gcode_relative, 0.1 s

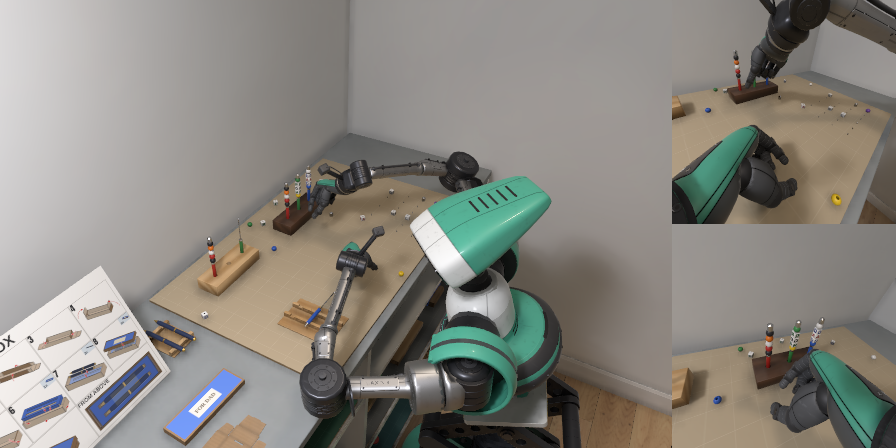R 585 -318 112, 39 27 -88, 57 -82 0, 12, tips 15 28 124, 16 65 125, 6 43 74, -10 40 66, -21 39 60. L 383 -188 60, -43 -51 -74, -76 65 -1, 11, tips 15 -28 125, 15 -66 125, 7 -43 74, -10 -40 66, -21 -39 59. Base. Camera 158 1044 1092, 21 -78 -58, -97 -26 1

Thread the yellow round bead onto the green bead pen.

T1 G91 G1 X0.0 Y0.0 Z0.0 A0.0 B0.0 C0.0 S11.8
T2 G91 G1 X-16.7 Y-0.1 Z-0.9 A0.2 B-0.3 C-2.2 S11.7
